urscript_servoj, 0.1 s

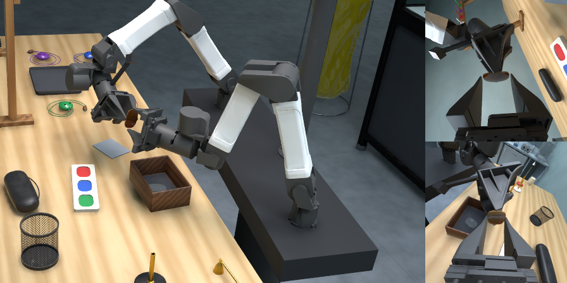R joints 15 38 84 50 22 81, 432 -24 187, -18 91 -38, 91 30 28, 33. L joints 31 20 144 -76 79 73, 422 -6 186, 74 -67 4, 23 20 -95, 55. Camera 761 1436 994, -31 -81 -50, -95 29 12
servoj([0.2533, 0.6682, 1.4727, 0.8653, 0.3922, 1.4151]) # right
rq_move(142) # right
servoj([0.5472, 0.3462, 2.5151, -1.3290, 1.3828, 1.2769]) # left
rq_move(67) # left

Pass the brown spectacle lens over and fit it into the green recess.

rq_move(148) # right
rq_move(77) # left
